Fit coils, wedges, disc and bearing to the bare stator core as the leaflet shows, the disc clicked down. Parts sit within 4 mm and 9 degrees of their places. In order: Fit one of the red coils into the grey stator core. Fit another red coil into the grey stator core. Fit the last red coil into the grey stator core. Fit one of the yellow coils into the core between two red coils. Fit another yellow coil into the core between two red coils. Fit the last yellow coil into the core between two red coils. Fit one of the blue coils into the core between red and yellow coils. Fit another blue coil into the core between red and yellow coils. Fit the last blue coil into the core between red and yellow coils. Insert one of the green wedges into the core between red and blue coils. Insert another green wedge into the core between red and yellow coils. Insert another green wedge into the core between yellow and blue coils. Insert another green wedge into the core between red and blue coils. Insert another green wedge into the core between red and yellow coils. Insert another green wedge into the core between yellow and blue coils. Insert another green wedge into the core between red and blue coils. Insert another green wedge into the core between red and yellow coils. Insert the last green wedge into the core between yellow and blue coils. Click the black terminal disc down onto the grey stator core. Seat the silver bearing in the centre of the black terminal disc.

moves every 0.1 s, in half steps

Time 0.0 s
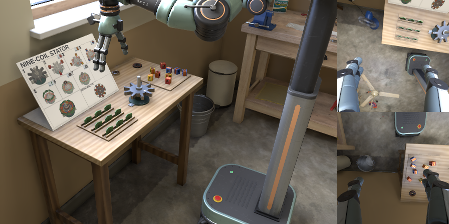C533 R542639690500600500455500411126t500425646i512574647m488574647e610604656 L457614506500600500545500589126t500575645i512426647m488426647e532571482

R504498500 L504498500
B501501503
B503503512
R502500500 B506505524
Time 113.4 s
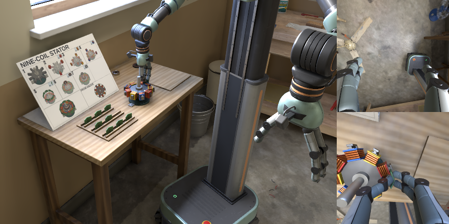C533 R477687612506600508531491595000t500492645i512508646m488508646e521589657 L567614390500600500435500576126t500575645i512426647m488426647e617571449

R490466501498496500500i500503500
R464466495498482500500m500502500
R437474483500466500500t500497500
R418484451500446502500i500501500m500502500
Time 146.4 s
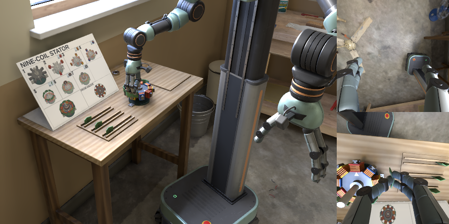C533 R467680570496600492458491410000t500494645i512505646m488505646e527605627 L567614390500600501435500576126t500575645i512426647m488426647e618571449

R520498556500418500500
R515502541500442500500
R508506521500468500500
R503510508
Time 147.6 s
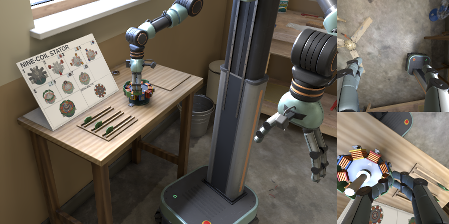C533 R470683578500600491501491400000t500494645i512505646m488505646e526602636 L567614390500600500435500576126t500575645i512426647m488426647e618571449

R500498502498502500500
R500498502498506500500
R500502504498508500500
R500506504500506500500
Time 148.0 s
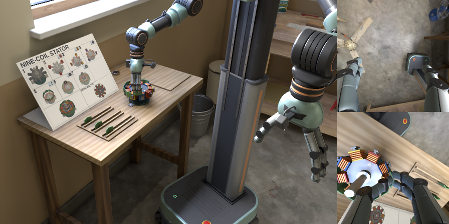C533 R470683579500600490497490401000t500494645i512505646m488505646e526602637 L567614390500600500435500576126t500575645i512426647m488426647e618571449

R502510504500504500500
R500510502
R500510502
R500510502
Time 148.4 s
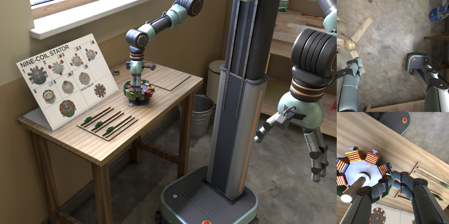C533 R470685579500600490496490401000t500494645i512505646m488505646e526602636 L567614390500600500435500576126t500575645i512426647m488426647e618571449

R502512502
R500510502
R500508502
R500504502
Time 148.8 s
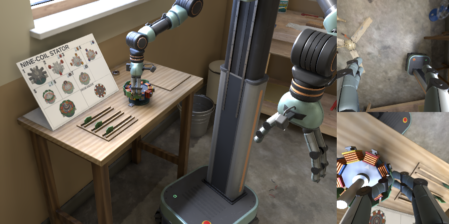C533 R470687579500600490496490401000t500494645i512505646m488505646e526602635 L567614390500600500435500576126t500575645i512426647m488426647e618571449

R502502502
hold
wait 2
R500500502t500506498i500494498m500495498
R500498500t500499500i500499500m500499500
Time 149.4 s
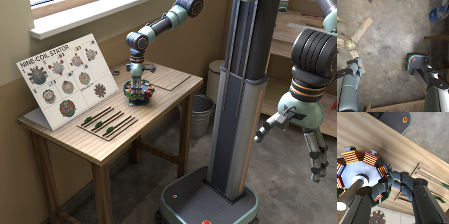C533 R470688578500600490496490401000t500494645i512505646m488505646e526603635 L567614390500600500435500576126t500575645i512426647m488426647e618571449

R500494500t500499500i500501500m500502500
R500486502t500498500i500503500m500503500
R500476502t500497499i500504499m500504499
R496468498500506500500m500503500
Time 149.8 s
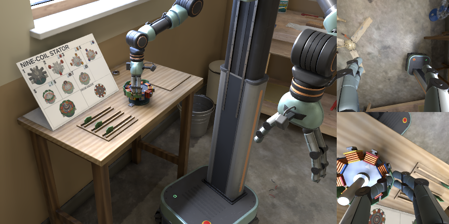C533 R470685578500600490496490401000t500491645i512508646m488508646e526602635 L567614390500600500435500576126t500575645i512426647m488426647e618571449

R485466485500524500500i500503500m500503500
R472472468500546500500t500498501
R456484444500574500500i500502501m500502500
R444492427502596500500t500498501
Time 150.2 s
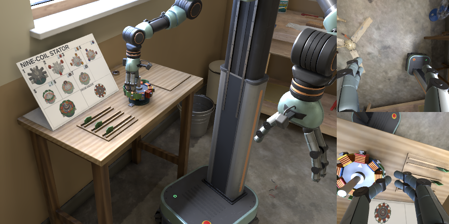C533 R465680572497600491465490407006t500488645i512510646m488511646e524605629 L567614390500600500435500576126t500575645i512426647m488426647e617571449

R436496421502608500500
R434498419502612500500
R434500419500612500500i500501500
R436502421500610500500
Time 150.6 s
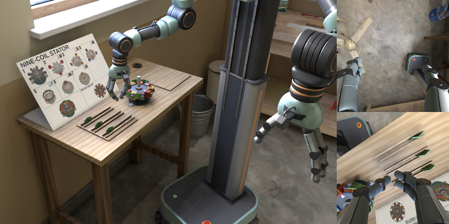C533 R453680556493600496414492450007t500487646i512511646m488511646e515610608 L567614390500600500435500576126t500575645i512426647m488426647e618571449

R436516423500610500500
R436532423500608500500
R443544431498594500500
R452546444498580500500
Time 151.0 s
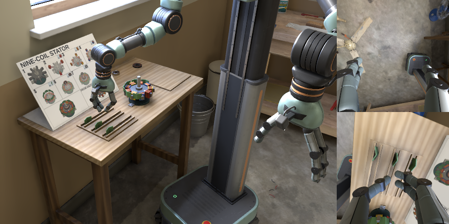C533 R438686538493600503405492531008t500487646i512512646m488511646e500607588 L567614390500600500435500576126t500575645i512426647m488426647e618571449

R471536466498554500500
R487518485500528500500
R498506498
hold
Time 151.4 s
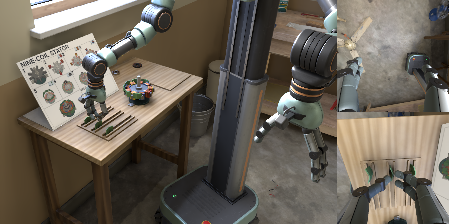C533 R433691533495600505416493555008t500487646i512512646m488511646e492603580 L567614390500600500435500576126t500575645i512426647m488426647e618571449

hold
hold
hold
R500506502
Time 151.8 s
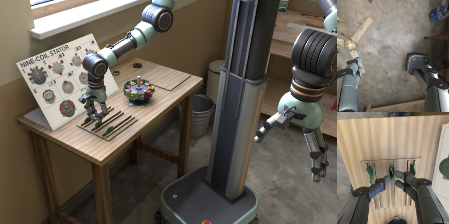C533 R434691533494600505416493554008t500487646i512512646m488511646e492603580 L567614390500600500435500576126t500575645i512426647m488426647e618571449

R500516504498502500500
R502526504
R502532504498500502500t500504500i500496500m500497500
R500522502t500505500m500496500
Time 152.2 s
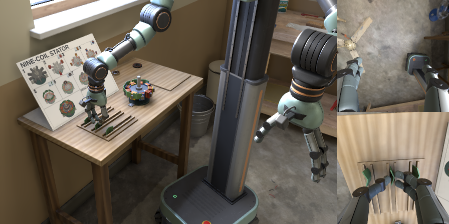C533 R434696533494600504417493555007t500487646i512512646m488511646e490602579 L567614390500600500435500576126t500575645i512426647m488426647e618571449

R500510502t500505500i500496500
Rt500505500i500495500m500496500
Rt500504500i500495500m500496500
Rt500505498i500497499m500497499
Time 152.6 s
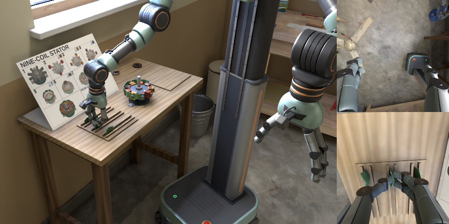C533 R433698533494600504417493555000t500493646i512507647m488507647e489601578 L567614390500600500435500576126t500575645i512426647m488426647e618571449

R502496504t500510494i500493496m500493496
R502484504t500514491i500490494m500490494
R502468504t500513493
R506460506500492500500t500513493i500490495m500490496
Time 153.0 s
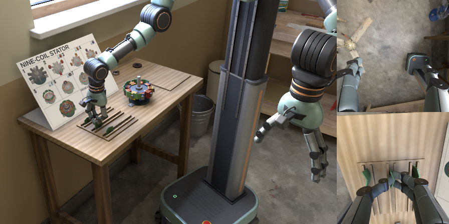C533 R434695533494600504417493555000t500494644i512506646m488506645e491603580 L567614390500600500435500576126t500575645i512426647m488426647e618571449

R515458511500480500500t500513494
R532450523500456500500
R549442534500434500500
R567452541500416500500
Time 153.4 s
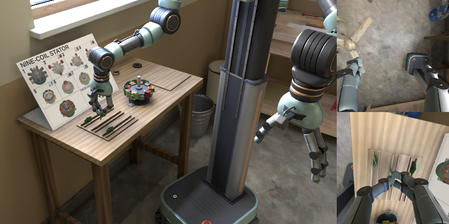C533 R439685537493600501405492529000t500494645i512506646m488506646e502607588 L567614390500600501435500576126t500575645i512426647m488426647e618571449

R581468547502398500500
R587486547502392500500
R593496547500386500500
R589500547500388500500
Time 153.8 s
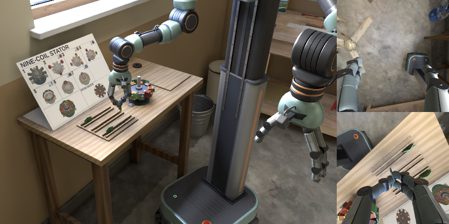C533 R455680545492600497407492465000t500494645i512506646m488506646e521609600 L567614390500600500435500576126t500575645i512426647m488426647e618571449

R584500551500388500500
R578500554500388500500
R573500560500388500500
R565500567500390498500
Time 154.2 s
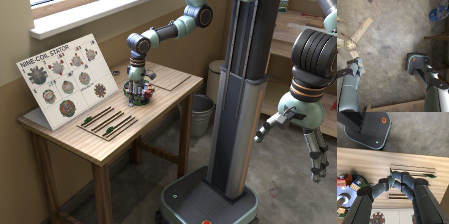C533 R472680555496600492460492409000t500494645i512506646m488506646e535607611 L567614390500600500435500576126t500575645i512426647m488426647e618571449

R562500575500386498500
R541500586498392500500
R520500600498398500500
R501500590498422498500
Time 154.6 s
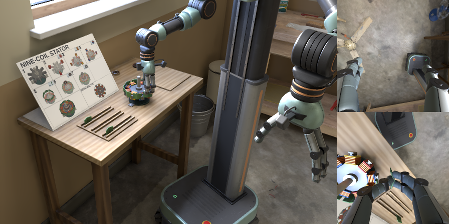C533 R483680570503600492535491407000t500495645i512506646m488506646e538602629 L567614390500600501435500576126t500575645i512426647m488426647e618571449

R491502565500450498500
R491506535500476500500
R497510514
R502510502
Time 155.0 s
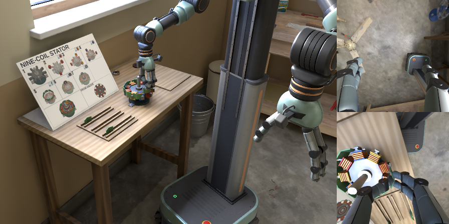C533 R482682582506600493563491423000t500494645i512506646m488506646e533599639 L567614390500600500435500576126t500575645i512426647m488426647e617571449

R502508500
hold
hold
hold
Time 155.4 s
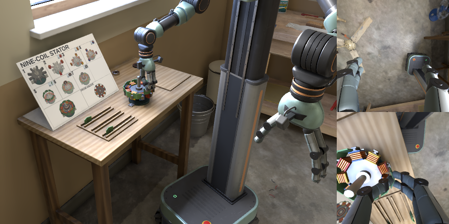C533 R482683582506600493563491423000t500494645i512506646m488506646e533599638 L567614390500600500435500576126t500575645i512426647m488426647e618571449

hold
hold
hold
hold
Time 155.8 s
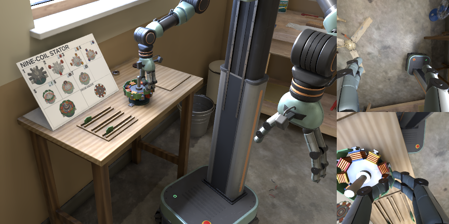C533 R482683582506600493563491423000t500494645i512506646m488506646e533599638 L567614390500600500435500576126t500575645i512426647m488426647e617571449

hold
R498500504500498502500
R498504504
R498508504
R500510502
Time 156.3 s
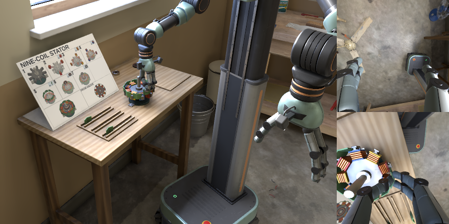C533 R481684582505600493563492423000t500495645i512506646m488506646e533599638 L567614390500600500435500576126t500575645i512426647m488426647e617571449

R500510502
R502512504
R500512504
R500510502
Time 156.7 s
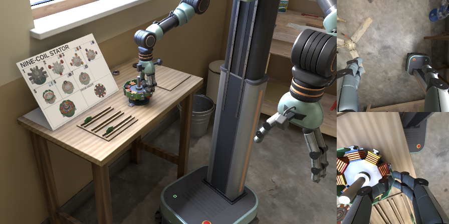C533 R481686582505600493563492423000t500494645i512506646m488506646e533600637 L567614390500600500435500576126t500575645i512426647m488426647e617571449

R500508502
R502506502
hold
R500500504
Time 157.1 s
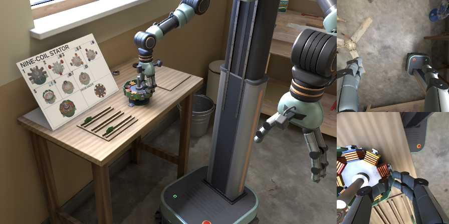C533 R481688582505600493563492423000t500495645i512506646m488506646e533600636 L567614390500600500435500576126t500575645i512426647m488426647e617571449

hold
hold
hold
R502500500t500508496i500493497m500493497
Rt500502499i500498499m500498499
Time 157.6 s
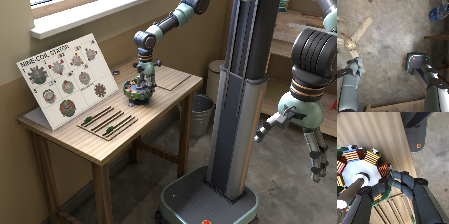C533 R481688582505600493563492423000t500494645i512506646m488506646e533600636 L567614390500600500435500576126t500575645i512426647m488426647e617571449

R502494500t500499500i500501500m500501500
R502486502t500498500i500503500m500503500
R500476502t500497500i500504500m500504500
R496466500500504500500t500497500
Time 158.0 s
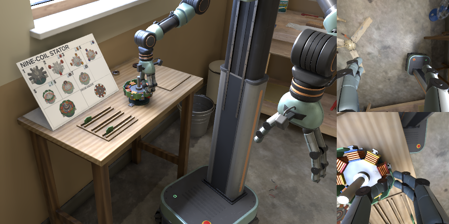C533 R482685582505600493563492423000t500492645i512509646m488509646e534600637 L567614390500600500435500576126t500575645i512426647m488426647e618571449

R483466491500524500500t500497500
R466472479500548500500t500497500
R445484463500574500500m500501500
R429494454500594500500t500498500i500501500
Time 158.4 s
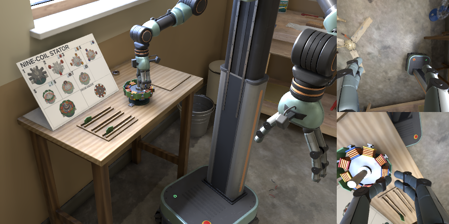C533 R477680579503600492544492410005t500489645i512511646m488510646e529602635 L567614390500600500435500576126t500575645i512426647m488426647e617571449

R422498448500606500500i500501501m500501501
R420498447500612500500
R420498447500612500500
R420498447500612500500
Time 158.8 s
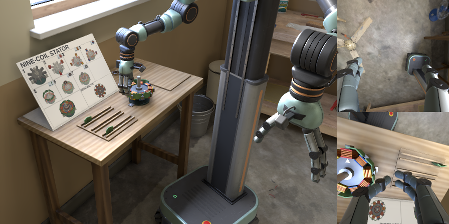C533 R458680566497600493461492408008t500487645i512512647m488512647e519607623 L567614390500600500435500576126t500575645i512426647m488426647e618571449

R420498445500612500500
R418498443500614500500
R420500445500612500500
R420506447500610500500
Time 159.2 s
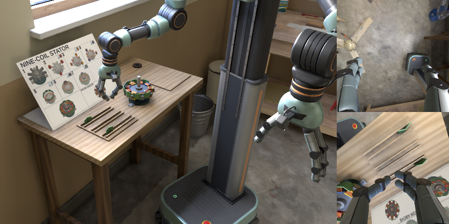C533 R441680555493600498407493464008t500487645i512512647m488512647e505609607 L567614390500600500435500576126t500575645i512426647m488426647e618571449

R422520450500606502500
R426536450500604502500
R437544459500590500500
R447544466500576500500
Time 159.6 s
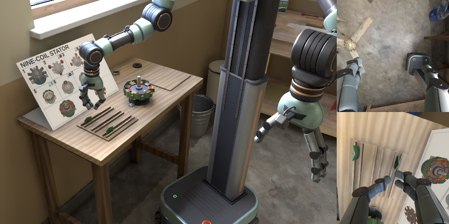C533 R426686544494600503406493535008t500487645i512512647m488512647e489604590 L567614390500600500435500576126t500575645i512426647m488426647e618571449

R467532481500548502500
R487516493498522502500
hold
hold
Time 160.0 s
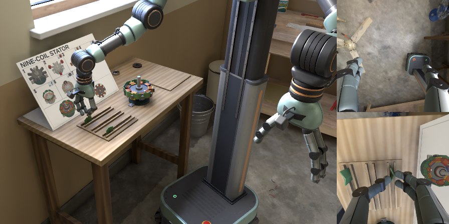C533 R421691541495600504417493555008t500487645i512512647m488512647e482600583 L567614390500600500435500576126t500575645i512426647m488426647e618571449

hold
R500500502500500500500
R500500502
hold
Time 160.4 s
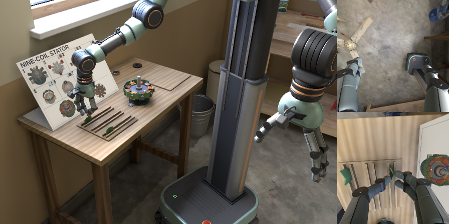C533 R421691541494600504417493555008t500487645i512512647m488512647e482600583 L567614390500600500435500576126t500575645i512426647m488426647e618571449

hold
hold
R502504504
R500514502
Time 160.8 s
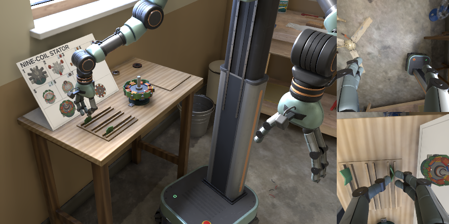C533 R421692541494600504417493555008t500487645i512512647m488512647e482600583 L567614390500600500435500576126t500575645i512426647m488426647e618571449

R500526502
R500530502t500503501i500495500m500495500
R502522504t500504501i500494500m500494500
R500508502t500504500
